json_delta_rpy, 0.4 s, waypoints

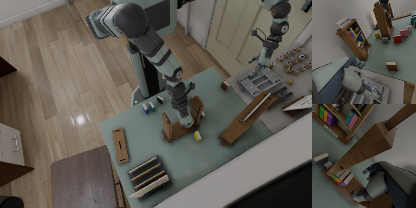R 499 -72 123, -20 -2 -98, 98 -3 -20, 38, tips 12 5 104, 12 73 105, 5 37 62, -8 34 55. L 439 365 140, -17 -25 -95, -82 58 -1, 75, tips 13 5 105, 20 -83 105, 5 -84 105, -8 -34 55. Base. Camera 744 -269 891, -44 14 -89, 47 88 -9

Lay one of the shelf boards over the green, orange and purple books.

{"right": {"position": {"x": 0.9, "y": -1.3, "z": 1.3}, "rotation": {"roll": 0.1, "pitch": -0.1, "yaw": 0.0}, "thumb": {"thumb_x": -0.1, "thumb_y": 0.1, "thumb_z": 0.0}, "index": {"index_x": 0.0, "index_y": 0.2, "index_z": 0.0}, "middle": {"middle_x": 0.0, "middle_y": 0.2, "middle_z": 0.2}, "ring": {"ring_x": 0.0, "ring_y": 0.0, "ring_z": 0.1}}, "left": {"position": {"x": 0.7, "y": 0.1, "z": -0.4}, "rotation": {"roll": 0.0, "pitch": 0.1, "yaw": 0.0}, "thumb": {"thumb_x": -0.1, "thumb_y": 0.0, "thumb_z": 0.0}, "index": {"index_x": -0.7, "index_y": 0.4, "index_z": -0.4}, "middle": {"middle_x": -0.8, "middle_y": -0.3, "middle_z": 0.4}, "ring": {"ring_x": 0.0, "ring_y": 0.2, "ring_z": -0.3}}, "base": {"forward": -0.1, "left": 0.0, "turn_left": 0.0}}
